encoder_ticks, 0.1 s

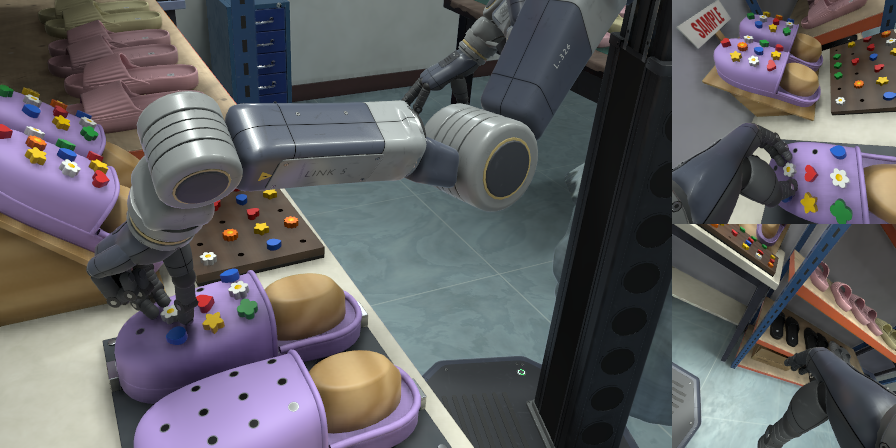R joints 85 -39 17 122 47 -91 -101, 139 -287 12, 0 0 -100, 100 0 0, 96, tips 15 -12 123, 21 106 124, 4 106 125, -13 107 122, -28 104 102. L joints 32 47 -8 53 37 -91 -58, 568 359 91, -15 -5 -99, -79 61 9, 24, tips 14 -26 125, 24 -66 125, 6 -66 126, -10 -42 58, -22 -41 52. Torso joints 629. Base. Camera 456 934 523, -8 -86 -51, -100 9 1
3021,1603,2237,3438,2584,1010,900,96,15,-12,123,21,106,124,4,106,125,-13,107,122,-28,104,102,2414,2587,1960,2654,2467,1018,1393,24,14,-26,125,24,-66,125,6,-66,126,-10,-42,58,-22,-41,52,629,0,0,2048

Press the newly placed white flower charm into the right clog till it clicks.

3021,1603,2237,3438,2584,1010,900,96,15,-12,123,21,106,124,4,106,125,-13,107,122,-28,104,102,2414,2587,1960,2654,2467,1018,1393,25,14,-27,124,24,-66,125,6,-66,126,-10,-40,62,-22,-40,55,629,0,0,2048
